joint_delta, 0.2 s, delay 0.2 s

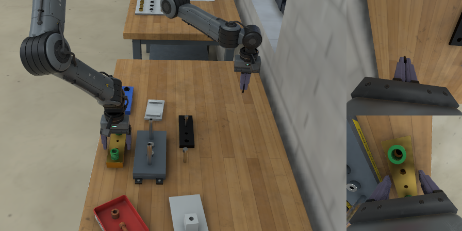R joints 43 39 -123 98 -25 -42 1, 165 -213 27, 0 0 -100, -73 -69 0, 75. L joints -9 1 -3 99 41 -90 89, 360 281 142, 0 0 -100, -80 -60 0, 5. Torso joints 730. Base. Camera 991 -834 963, -53 59 -62, 73 68 2

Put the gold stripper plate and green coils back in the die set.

R498497501494502503498460 L500500500500500500500495 B500500500
